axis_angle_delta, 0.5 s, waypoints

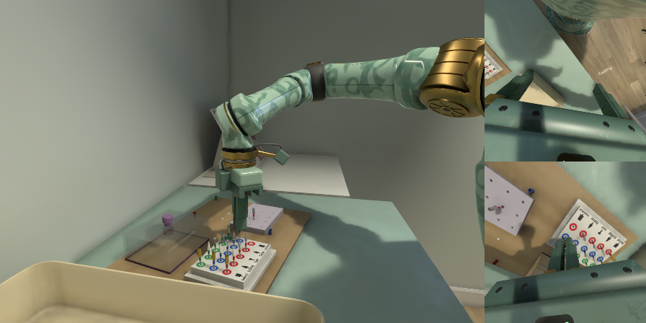R 398 -437 75, 0 0 -100, 0 100 0, 5. L 285 1 319, 0 0 -100, 0 100 0, 110. Base. Camera 611 65 335, -39 -89 -24, -92 40 0

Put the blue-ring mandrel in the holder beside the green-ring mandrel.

right position: 0.0 0.0 -1.0; rotation: -0.76 0.64 -0.11 0.1; gripper: 0.0
left position: 0.0 0.0 0.0
base: 0.0 0.0 0.0
